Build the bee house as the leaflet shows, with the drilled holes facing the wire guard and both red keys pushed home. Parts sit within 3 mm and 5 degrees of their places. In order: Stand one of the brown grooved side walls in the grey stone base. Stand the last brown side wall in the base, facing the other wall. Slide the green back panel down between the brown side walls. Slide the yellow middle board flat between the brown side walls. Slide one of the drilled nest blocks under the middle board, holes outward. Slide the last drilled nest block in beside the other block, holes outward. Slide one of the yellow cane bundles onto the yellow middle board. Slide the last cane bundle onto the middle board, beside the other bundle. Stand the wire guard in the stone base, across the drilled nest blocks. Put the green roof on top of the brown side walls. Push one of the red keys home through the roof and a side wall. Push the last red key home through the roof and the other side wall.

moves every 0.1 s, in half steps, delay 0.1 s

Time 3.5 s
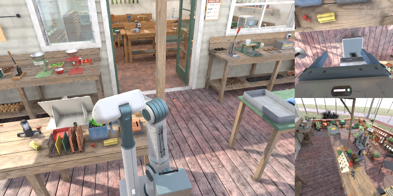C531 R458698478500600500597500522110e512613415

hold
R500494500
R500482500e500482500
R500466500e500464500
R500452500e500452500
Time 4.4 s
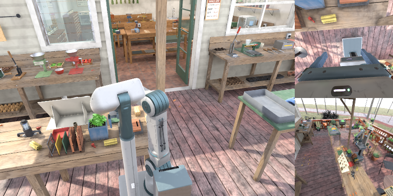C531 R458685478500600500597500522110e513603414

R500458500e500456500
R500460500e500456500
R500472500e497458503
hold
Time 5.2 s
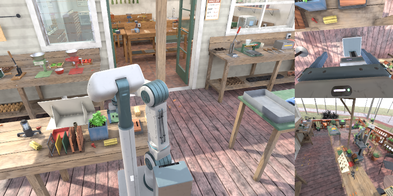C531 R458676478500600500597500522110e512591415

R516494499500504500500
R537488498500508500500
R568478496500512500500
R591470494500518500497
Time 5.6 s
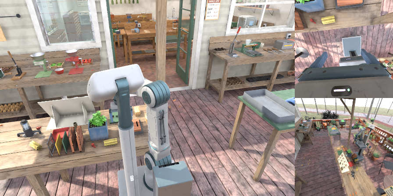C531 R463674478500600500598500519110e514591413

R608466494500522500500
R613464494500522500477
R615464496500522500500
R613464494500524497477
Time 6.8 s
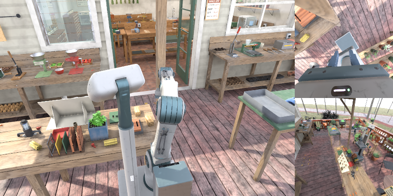C531 R531653476499600500596501471034e526594388

R615464496500522497500
R613464494501524499500
R610466494501522499500
R602468494499520499500
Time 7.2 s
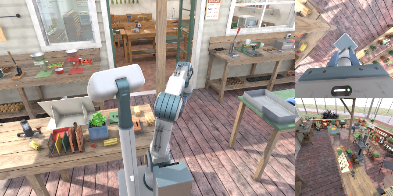C531 R554646475499600501590501456034e525593392

R578476498499516499500
R551484498500512497500
R526492498
hold
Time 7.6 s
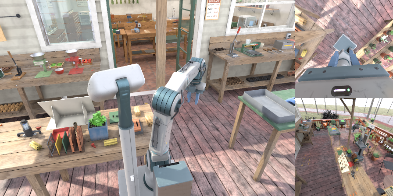C531 R569641475500600501585500447034e524592400

hold
hold
hold
hold
B500500496
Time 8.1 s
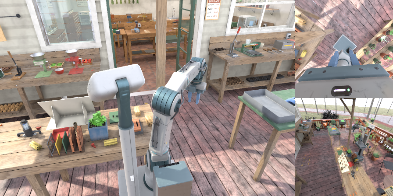C531 R569641474501600501585500447034e524592400

B501500489
B501500480
B502500471
B502500463
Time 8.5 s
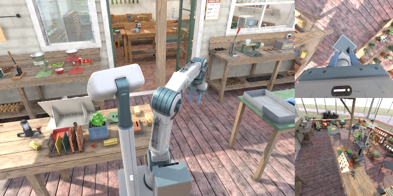C531 R571641474501600501583500445034e524592400

B502500455
B503500449
R501500499 B503500443
B504500437
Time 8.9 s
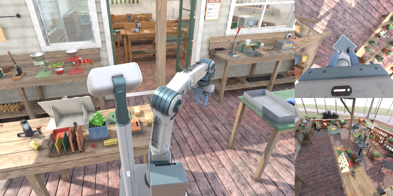C531 R579641468501600501576500435034e524592400

B504500430
R501500499 B504500425
B504500421
B505500417
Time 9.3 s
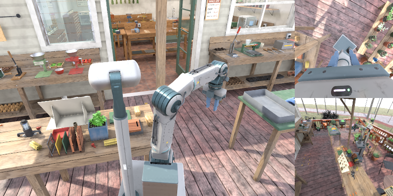C531 R592641457501600500563500422034e524592401

B505500414
B505500411
B505500410
B505500410
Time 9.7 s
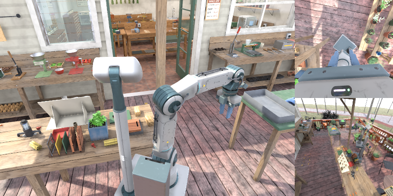C531 R604641440501600500542500409034e525592402

B505500410
B505500411
B506500412
B505500415
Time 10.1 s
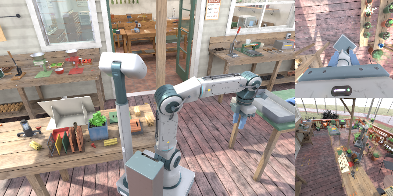C531 R612641419501600500518500402034e526592402

B505500418
B504500423
B504500428
B504500433
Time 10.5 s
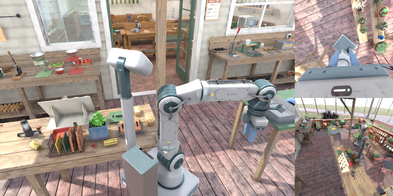C531 R614641399501600500495500400034e527592403

B504500439
B504500446
B503500454
B502500461
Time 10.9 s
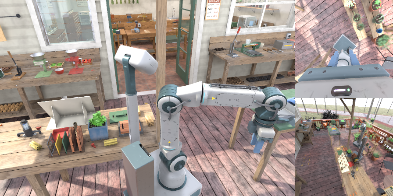C531 R613641384501600500478500402034e528592403

B502500469
B502500477
R501500501 B501500486
B500500493
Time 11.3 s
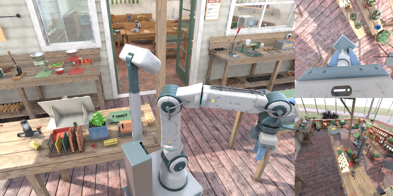C531 R612641376501600500469500405034e528592403

hold
hold
R501500501
hold
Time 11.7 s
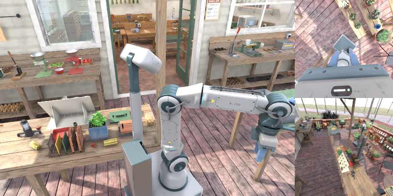C531 R611641375501600500467500405034e528592402

hold
hold
hold
B503500502
B507500505
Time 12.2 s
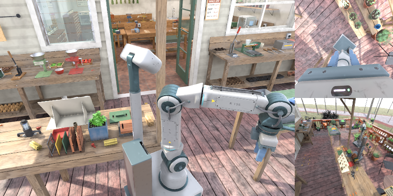C531 R612641375501600500468500405034e529592403

B511500508
B514500511
B518500514
B522500517
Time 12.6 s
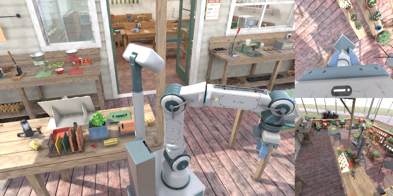C531 R616641380501600500470500405034e532592404

B526500520
B530501522
B534501525
R501500501 B537501527
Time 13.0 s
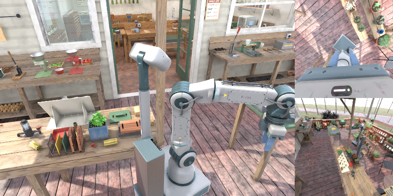C531 R628641390501600500476500403034e541592409

B540501529
B543501533
B546501536
B550502538
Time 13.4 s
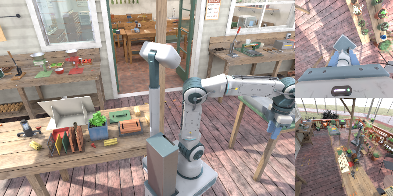C531 R643641407501600500484500401034e555592419

B553502541
B556502543
B558502544
B561503547
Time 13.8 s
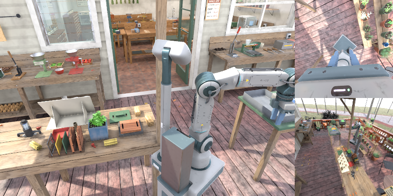C531 R661641432501600500496500400034e572592432

B564503549
R500500503 B566503550
B568503550
B570504554
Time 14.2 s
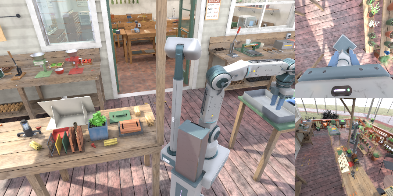C531 R679641464501600500510500400034e590592452

B572504555
B574504556
B575504555
B577504558
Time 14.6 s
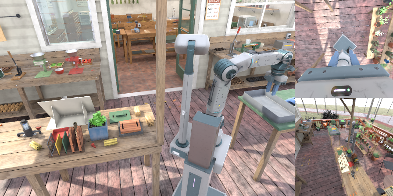C531 R693641503501600500526500403034e607592476

B578505559
B579505560
B580505560
B580505559
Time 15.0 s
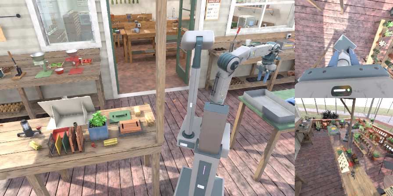C531 R702641548501600500542500409034e621592506

B581505560
B581505561
B581505561
B581505561
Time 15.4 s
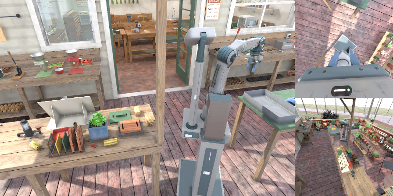C531 R702641594501600500557500418034e631592538

B581505561
B581505560
B580505560
B579505559
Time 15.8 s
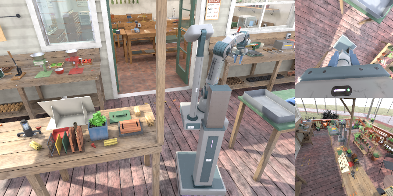C531 R695641639501600501571500429034e634592572

B577505558
B576505557
B575505555
B574504553
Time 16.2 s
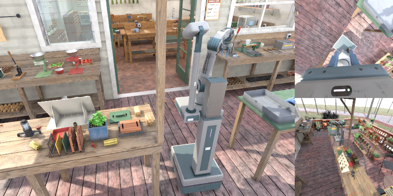C531 R680641681501600501582500443034e631592605

B572504551
B570504549
B568504549
B566503546
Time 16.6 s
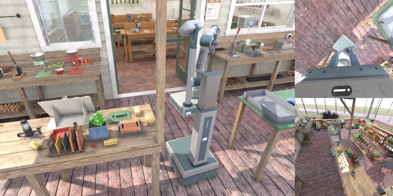C531 R660641717500600501590500456034e624592635

B564503544
B561502542
B558502541
B555502539
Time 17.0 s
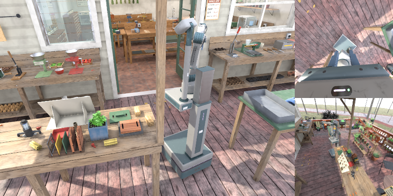C531 R638641746500600501595500469034e613592660

B553502538
B550502535
B547501532
B543501530
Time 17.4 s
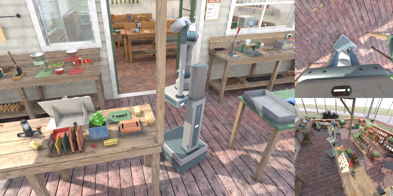C531 R617641768500600501598500480034e602592679

B540501528
B537501527
B534501523
B530500520
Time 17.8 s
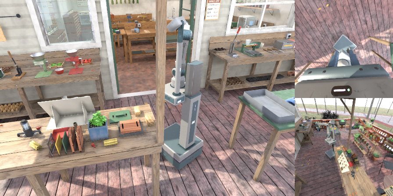C531 R599641782500600501599500489034e592592693

R501500499 B526500517
B522500515
B518500514
B515500511
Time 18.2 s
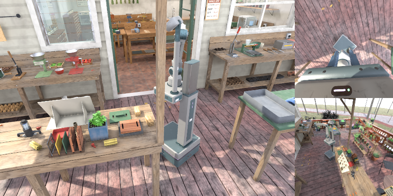C531 R588641790500600501600500494034e584592702

B511500509
B507500507
hold
hold
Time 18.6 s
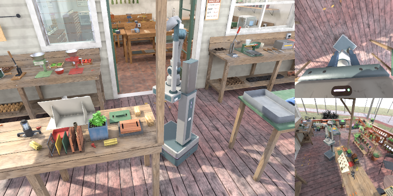C531 R584641793500600501600500495034e581592706

hold
hold
B500500500
B502500501
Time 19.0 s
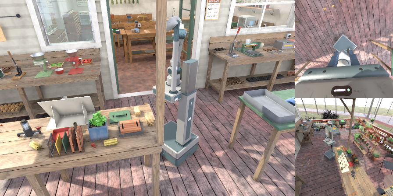C531 R583641793500600501600500496034e581592706

B507500505
B515500512
B522500517
B528500521
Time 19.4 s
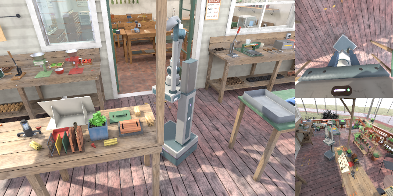C531 R579641796500600501600500498034e579592708

B534501525
B540501532
B546501536
R496500501 B551502540
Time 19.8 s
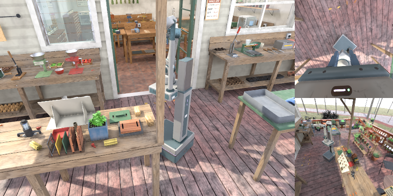C531 R561641806500600501600500506034e569592717

B556502545
B560503550
B564503551
B568503555
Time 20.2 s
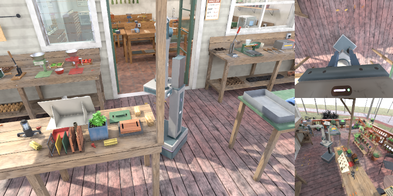C531 R530641819500600501598500519034e551592731

B571504557
B573504560
B575505562
B577504561
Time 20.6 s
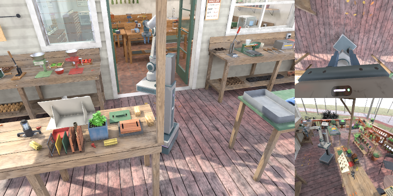C531 R490641829500600501594500535034e526592746

B578505562
B578505562
B577505563
B576505561
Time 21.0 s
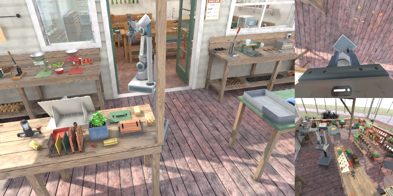C531 R445641832500600501586500551034e495592757

B575505560
B573504558
B570504554
B567504553
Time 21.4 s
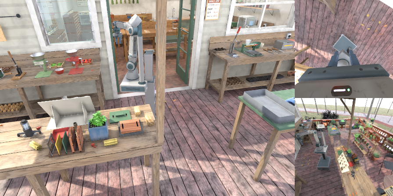C531 R401641828500600501576500565034e464592762

B563504551
B559503546
B554503541
B549502538
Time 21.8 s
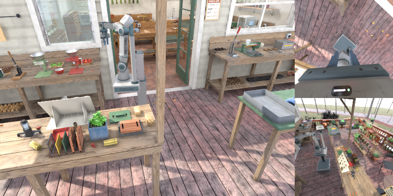C531 R366641818500600501565500576034e437592762

B544502534
B538502528
B532501523
B525501516
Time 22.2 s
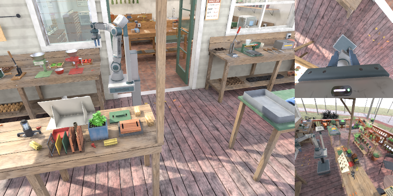C531 R343641808500600501557500582034e418592760

R504500502 B519501510
B513500508
hold
B502500504
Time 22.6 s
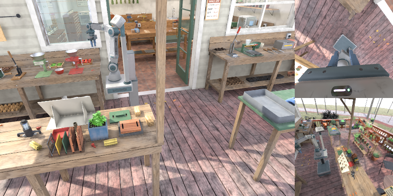C531 R334641804499600501554500584034e409592758

B503500509
B507501518
B511501526
R496500498 B514501531
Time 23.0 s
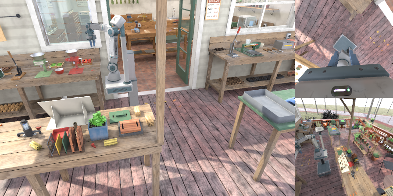C531 R331641802499600500552500585034e408592758

B518501536
B521501541
B524501547
B526501552
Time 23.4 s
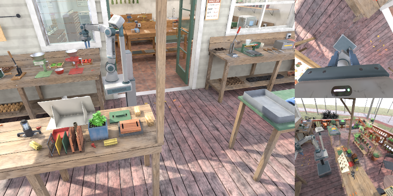C531 R319641790499600500542500591034e400592755

B528502558
B530502564
B533502569
B535503573
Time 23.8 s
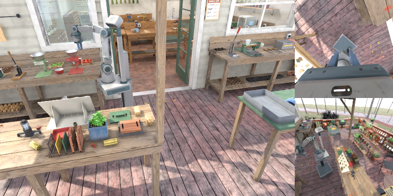C531 R303641769499600500525500597034e389592750

B537503578
R500500497 B538503581
B540503582
B540503586
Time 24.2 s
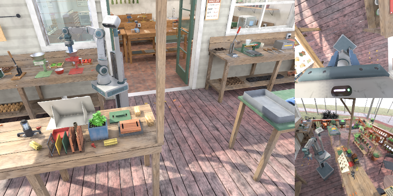C531 R287641739499600500503500600034e376592740

B541504588
B541504589
B542504588
B542504586
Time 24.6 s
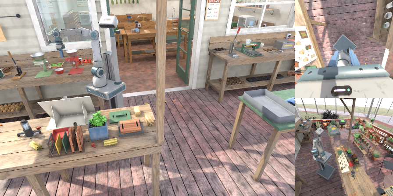C531 R279641702499600500477500597034e365592726

B541504586
B540504585
B539504582
B538504579
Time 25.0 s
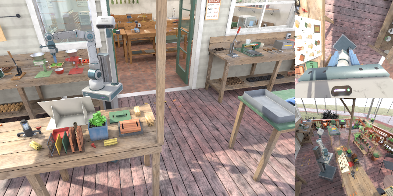C531 R280641665499600500453500588034e357592709

B536503575
B535503571
B533503566
B531502562
